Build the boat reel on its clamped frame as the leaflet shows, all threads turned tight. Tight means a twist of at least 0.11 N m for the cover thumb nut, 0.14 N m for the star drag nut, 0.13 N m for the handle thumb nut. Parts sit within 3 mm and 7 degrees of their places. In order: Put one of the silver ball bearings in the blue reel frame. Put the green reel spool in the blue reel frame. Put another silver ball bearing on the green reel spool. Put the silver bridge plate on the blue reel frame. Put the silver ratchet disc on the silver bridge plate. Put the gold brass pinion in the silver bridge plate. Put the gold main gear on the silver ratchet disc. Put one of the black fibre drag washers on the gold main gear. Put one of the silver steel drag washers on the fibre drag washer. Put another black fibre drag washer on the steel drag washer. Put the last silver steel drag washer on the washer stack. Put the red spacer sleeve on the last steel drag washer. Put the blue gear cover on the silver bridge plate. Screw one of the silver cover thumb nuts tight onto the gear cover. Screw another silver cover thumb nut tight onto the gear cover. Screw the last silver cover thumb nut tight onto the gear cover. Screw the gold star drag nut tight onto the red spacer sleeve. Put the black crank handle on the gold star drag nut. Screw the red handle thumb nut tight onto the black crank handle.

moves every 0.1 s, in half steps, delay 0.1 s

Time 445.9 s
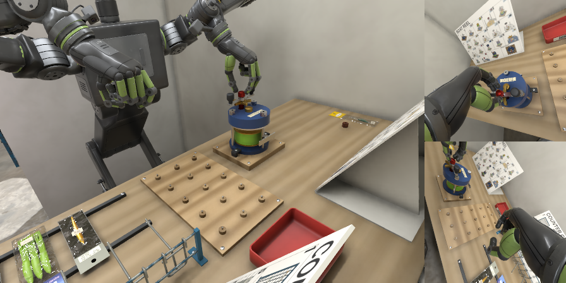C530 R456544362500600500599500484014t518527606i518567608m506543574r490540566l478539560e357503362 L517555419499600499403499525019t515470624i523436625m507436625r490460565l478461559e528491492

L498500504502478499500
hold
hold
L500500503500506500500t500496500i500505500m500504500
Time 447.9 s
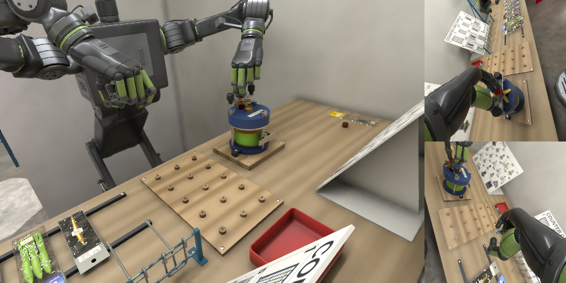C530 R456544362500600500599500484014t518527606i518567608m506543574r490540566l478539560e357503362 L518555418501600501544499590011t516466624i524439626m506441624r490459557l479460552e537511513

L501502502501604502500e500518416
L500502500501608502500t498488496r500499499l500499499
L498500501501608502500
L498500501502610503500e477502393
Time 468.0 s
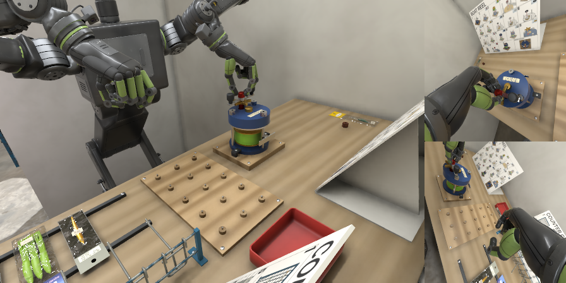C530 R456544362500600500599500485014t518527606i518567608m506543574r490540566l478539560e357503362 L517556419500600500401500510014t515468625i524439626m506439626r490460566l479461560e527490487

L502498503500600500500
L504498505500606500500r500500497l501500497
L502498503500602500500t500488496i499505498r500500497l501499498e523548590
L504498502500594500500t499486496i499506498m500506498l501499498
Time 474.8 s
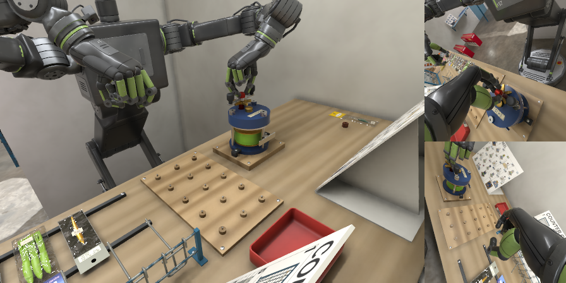C530 R456544362500600500599500485014t518527606i518567608m506543574r490540566l478539560e357503362 L518555418500600499600500505011t515466624i525440626m506440625r490458556l478458551e537517491

L497500500503546500500
hold
L498502501500502500500
hold
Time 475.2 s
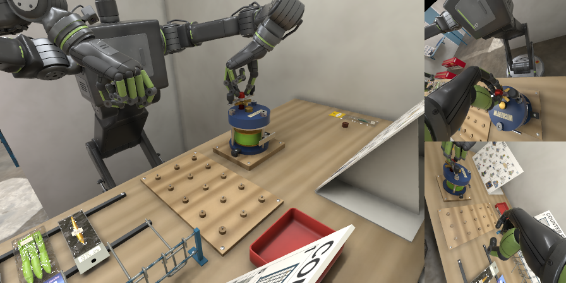C530 R456544362500600500599500485014t518527606i518567608m506543574r490540566l478539560e357503362 L518555418500600499597500475011t515466624i525440626m506440625r490458556l478458551e534517480

hold
L498502501502492499500t500493498i499505499m500503499
L498500501502478499500t500499500i500501500m500501500
L501494502502442499500t500502500i500498500m500498500e514496547
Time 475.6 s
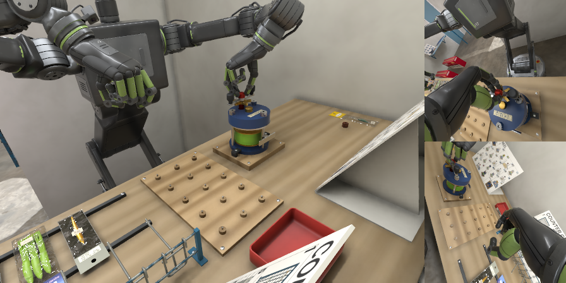C530 R456544362500600500599500484014t518527606i518567608m506543574r490540566l478539560e357503362 L518555418500600499598500478011t515466624i525440626m506440625r490458556l478458551e534517481

L501490502500406500500t500503500i500496500m500497500
L501486504500390500500e517484599
L501484504498388501500m500498500e510478602
L499490506497392500500i500499500r500500501
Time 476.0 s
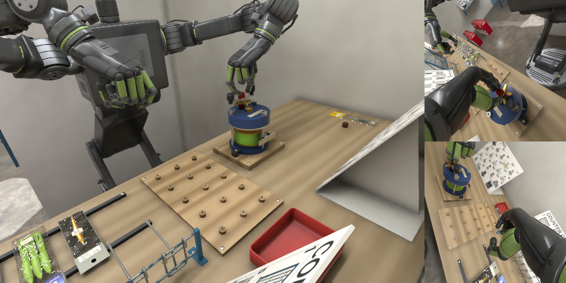C530 R456544362500600500599500484014t518527606i518567608m506543574r490540566l478539560e357503362 L518554418501600501590499544018t515469624i525436626m506437625r490458556l478458551e538515496

L498494504497396500500t500501500i499500500m500499500r500502503l500500503
L497496502498404501500r500502506l501502505e490468561
L497496502498410501500r500501504l501502506
L497496502497416500500i500500499l500501503
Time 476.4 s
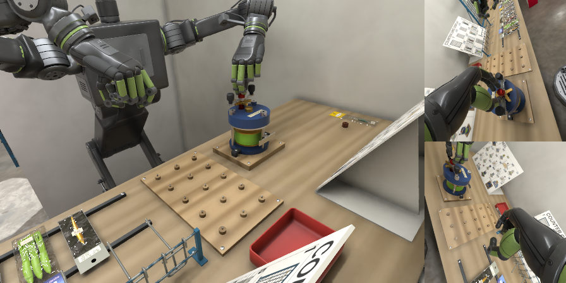C530 R456544362500600500599500484014t518527606i518567608m506543574r490540566l478539560e357503362 L518553418500600501535499594019t515470624i524436626m506436625r490460561l478459555e537510513

L497496502497418500500r500500502l500500502
L497496502498418501500l500500502e487458492
L497496500500414500500r500500502
L497496500500410500500r500500502e493470453
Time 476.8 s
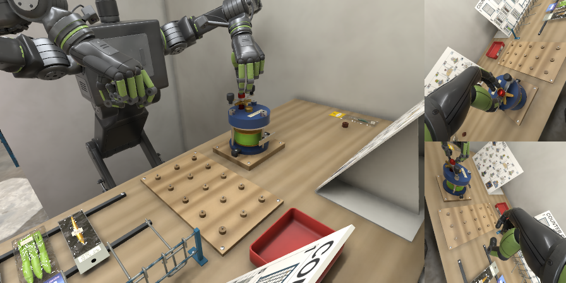C530 R456544362500600500599500484014t518527606i518567608m506543574r490540566l478539560e357503362 L518553419500600500474500597019t515470624i524436625m506436625r490460563l478460558e534502516

L496498501499406498500r500500502l501501501
L496502501499398498500r500500502
L496506501500392500500
L494510499500388500500e464464390
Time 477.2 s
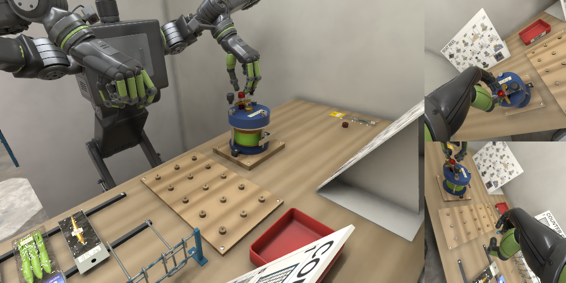C530 R456544362500600500599500484014t518527606i518567608m506543574r490540566l478539560e357503362 L517554419500600500416500555019t515470624i524436625m506436625r490460565l479461559e532495503

L496512501500396500500e462474397
L497506502502434499500
L497502502502476499500
hold
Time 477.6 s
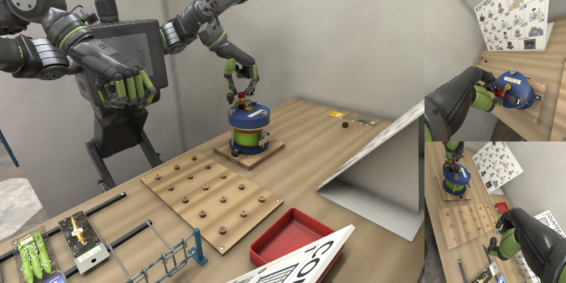C530 R456544362500600500599500484014t518527606i518567608m506543574r490540566l478539560e357503362 L517555418500600500400500498019t515470624i524436625m506436625r490460566l479461560e526489484

L501498504
hold
hold
L498498501500506500500t500496500i500504500m500505500
L500498503500512500500
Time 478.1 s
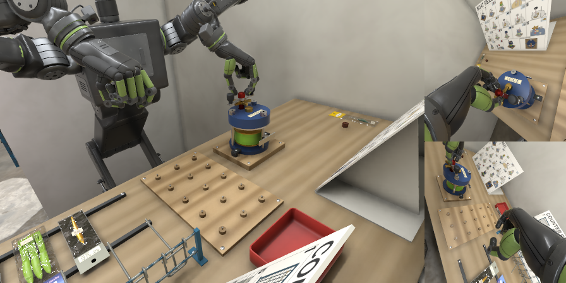C530 R456544362500600500599500484014t518527606i518567608m506543574r490540566l478539560e357503362 L517556419501600500400501497019t515470624i524436625m506436625r490460566l479461560e525489483

L501498504500524500500i500504500m500505500
L501498504500538500500t500501500i500504500m500500499
L501500504501564502500t501495499i499501500m500503499
L501500504501592502500t501489497i499503499m500505498r500500497l500500498e532530588
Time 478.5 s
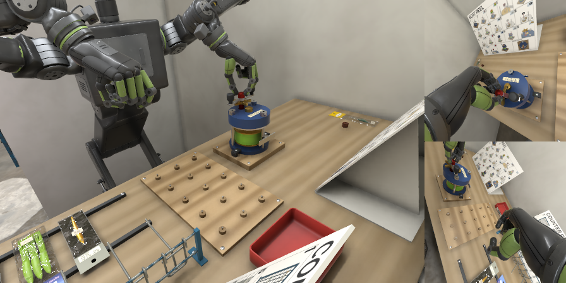C530 R456544362500600500599500484014t518527606i518567608m506543574r490540566l478539560e357503362 L517555419501600500401501515014t515468624i524439625m506440626r490460566l479461560e527490488

L502500503501606502500t501487496i499504498m500506498l501500497
L502498503500606500500t499487496i499506498r500500497e525546596
L504500502498598501500t499486495i498508497m500505497r500500497l501499497
L503500500498590501500t498486495
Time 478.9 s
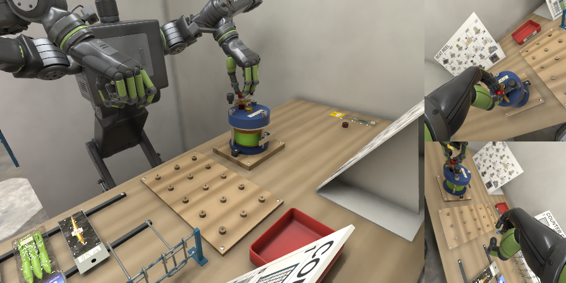C530 R456544363500600500599500485014t518527606i518567608m506543574r490540566l478539560e357503362 L517556419500600501437499578011t517466624i524439625m506442625r490460563l479461557e534498507

L503500500500586500500m500505498r500500497l500500498
L500500500500584500500t496487496i499509497r500499497l500500498
L500502500501584502500
L500504500501586502500t495489496m500503499r500499497l500499498
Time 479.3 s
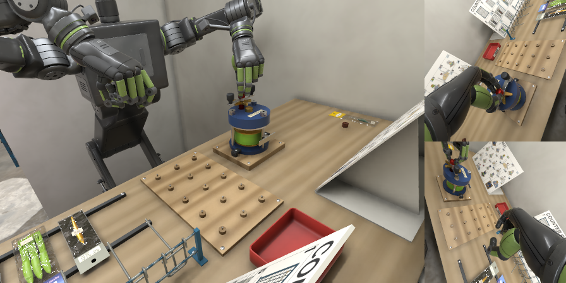C530 R456544362500600500599500484014t518527606i518567608m506543574r490540566l478539560e357503362 L518555419501600500497500600009t518465623i523438625m506443624r490460559l479460554e536507516

L498504501500586503500
L496504501502590503500t497495498i499509497m500498501r500499499
L494506502504600502500t500498499m500496501l500499500
L494506502504608502500t500500501m500495502r500499501e501520413
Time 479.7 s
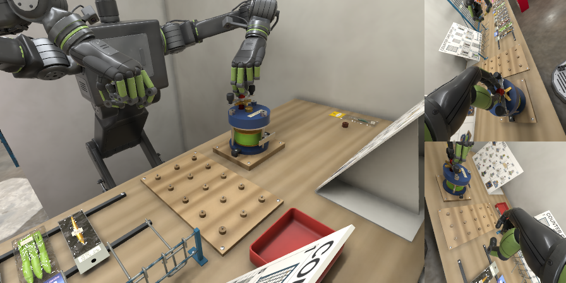C530 R456544362500600500599500484014t518527606i518567608m506543574r490540566l478539560e357503362 L518555418501600500558500581005t514462622i524437625m506446623r490459557l478459552e538513510

L494506505502610503500t501501501i499508498m501495503r500500502l500500501
L495504504502610503500i499507498m500498501r500500502l501501502e485508397
L497506502503608500500t500498499i499505499r500501502
L497506502503590500500
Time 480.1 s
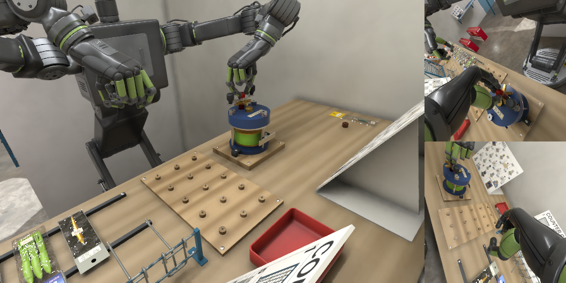C530 R456544362500600500599500484014t518527606i518567608m506543574r490540566l478539560e357503362 L518555418500600499599500515010t515465624i524439625m506441625r490458559l478459553e537516491

L498504504503546500500
L500502503503514500500t499494498m500501500
Lt499492498i499506498
Lt499491498i499507498m500502500r500499499
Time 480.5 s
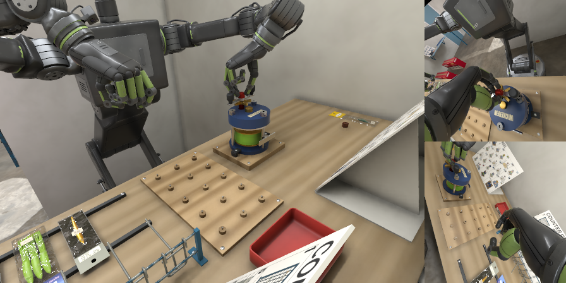C530 R456544362500600500599500485014t518527606i518567608m506543574r490540566l478539560e357503362 L518555417500600499597500474012t515466624i524438625m506441625r490459560l479460554e534517480

L498502504502496499500t499495499i499504499
L498502504502488499500t500500499i500501500m500500499r500501500e502492506
L501500504502464499500t500502500i500498500m500497500r500501501
L501494504502424499500t500502500i500497500
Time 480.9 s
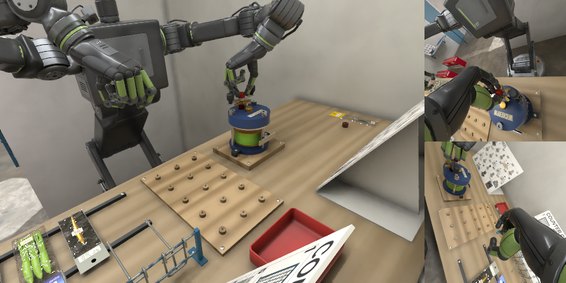C530 R456544362500600500599500484014t518527606i518567608m506543574r490540566l478539560e357503362 L517555417500600499597500478012t514467624i524438625m506442625r490459559l479460554e534516481

L502488506500396500500e521492594
L502486506498386501500e516488607
L499488506498384501500e507482601
L498492504498388501500m500498500r500500501l500500501
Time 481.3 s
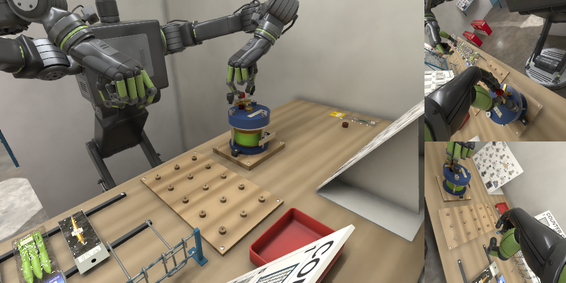C530 R456544362500600500599500485014t518527606i518567608m506543574r490540566l478539560e357503362 L518554418501600500590499544016t514468624i524435625m506439625r490459560l479460554e538515499

L497496502497396500500t501501500m500497500r500500502l500501502e492470570
L497496502497406500500t501502501l500502503
L497496502498412501500r500500502
L497498502498416501500r500500502l500500502e488464514
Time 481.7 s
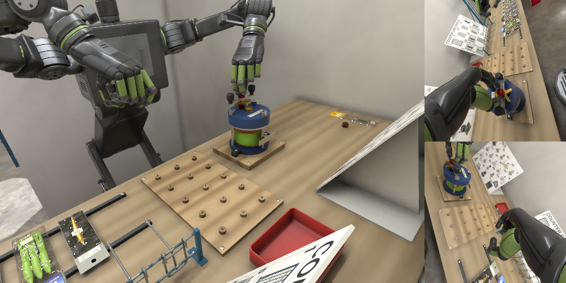C530 R456544362500600500599500485014t518527606i518567608m506543574r490540566l478539560e357503362 L518553419501600500533500595019t515469624i524435625m506436625r491459562l479461556e537509515

L497498502499418498500
L496498501499418498500m501500500r499500502l500500502
L496500501500412500500r499500502e495476459
L496504501498404501500r500500502e500492436
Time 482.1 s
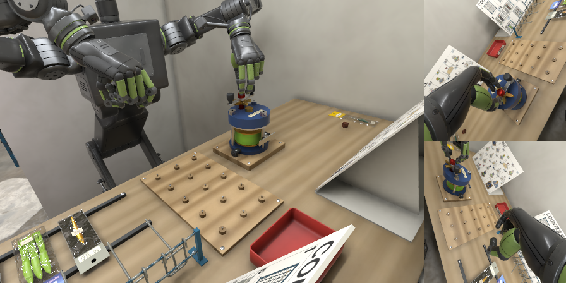C530 R456544362500600500599500484014t518527606i518567608m506543574r490540566l478539560e357503362 L518554419500600500472500596020t515470625i524435625m506436625r490459564l478461558e534501515

L497508500497398500500
L496510498499390498500
L496510501500404500500
L496506501502446499500
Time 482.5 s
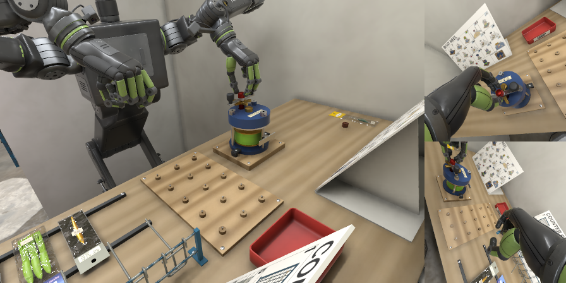C530 R456544362500600500599500484014t518527606i518567608m506543574r490540566l478539560e357503362 L517556419500600499414500550020t515470625i524435625m507436625r490459566l478461560e533497498

L498500504502482499500
hold
hold
hold
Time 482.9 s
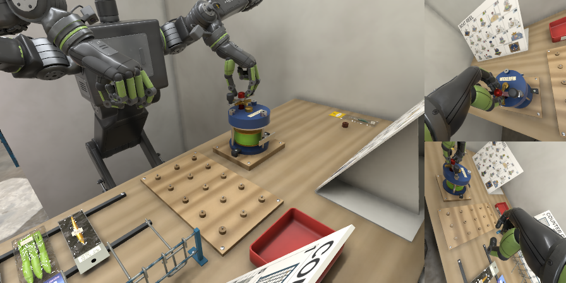C530 R456544362500600500599500485014t518527606i518567608m506543574r490540566l478539560e357503362 L517557419500600500404501528020t515470625i524435625m507436625r490459566l478461560e531496491

Lt500495500i500504500m500504500
L499500498t500494500i500505500m500505500
Lt500494500i500505500m500505500
Lt500497499i500502500m500501500
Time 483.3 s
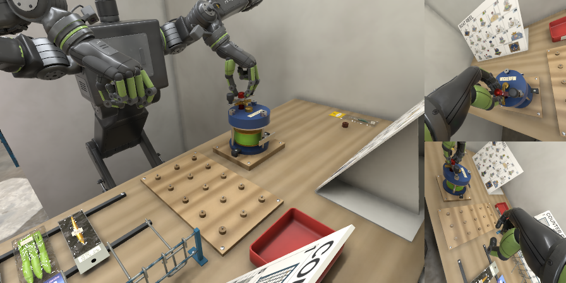C530 R456544362500600500599500484014t518527606i518567608m506543574r490540566l478539560e357503362 L517557419500600500404500528015t515468625i524438626m507439625r490459566l478461560e531496491

Lt501488496i499505498m499505498r500500499l501499499
Lt502479492i498509496m499509495r500500497l501500497
L500498503500502500500t503475490i498511496m499511494l501500497
L500498503500518500500t503481493i498508497m500508496r500500497l501500497
L501498502500540500500t502484494i499507498m500507497r500500497l501499497e511510539
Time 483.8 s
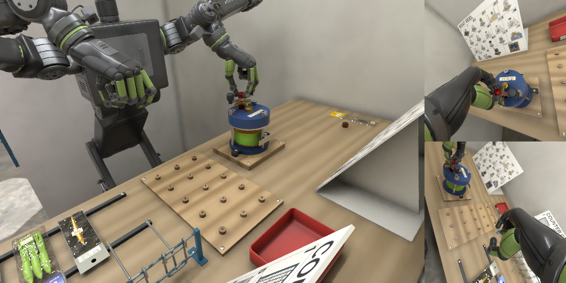C530 R456544362500600500599500484014t518527606i518567608m506543574r490540566l478539560e357503362 L517557419500600500404500529011t515466624i524440625m506440625r490459563l479461557e531496491

L502498503500552500500
L501496502500556500500t501482494r500500497l500500498
L502498499500556500500t499480493i498510497m500507497l500500498
L500498500500556500500t497478492i498511496m500507497r499499497l500500498e510520552
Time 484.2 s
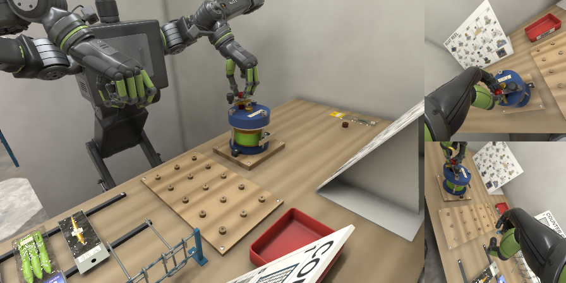C530 R456544362500600500599500485014t518527606i518567608m506543574r490540566l478539560e357503362 L517557419500600501420500560011t519466624i524439625m506442624r491460560l479460554e534499500

L499498498498556501500t496477491l500499498
L498498497498556501500i498512496r500499498
L496498498500556500500t496477491r500499498l500499499
L496498498500556500500
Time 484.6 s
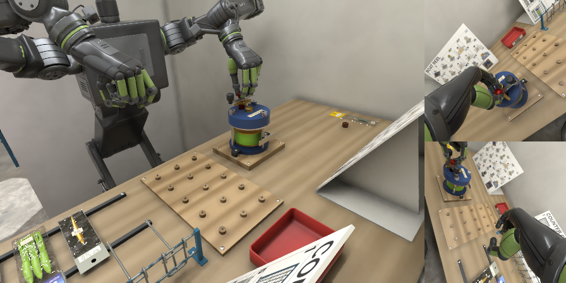C530 R456544363500600500599500485014t518527606i518567608m506543574r490540566l478539560e357503362 L518557419500600500451500587009t519466624i524439625m506444624r490459557l479460552e536504511

L495498496498538501500
L493498497498516501500t494477491i497513495m500503498r500499499l500499500
hold
Lt492478491m500502499
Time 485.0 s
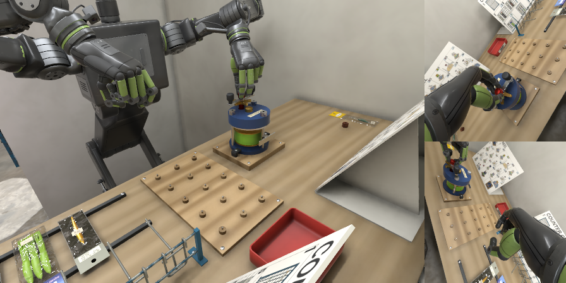C530 R456544363500600500599500485014t518527606i518567608m506543574r490540566l478539560e357503362 L518557419500600500476501597009t520465624i524438626m506445623r490458556l478459551e536508515

Lt493481493i498512496
L494496499500498500500t497492498i500505499m500501500
L496496498501492502500t500501500i500499500m500499500e498490494
L496492498501476502500t500503500i500497500m500497500e497482490
L497488500500456500500t500504500i500495500m500495500e494472477
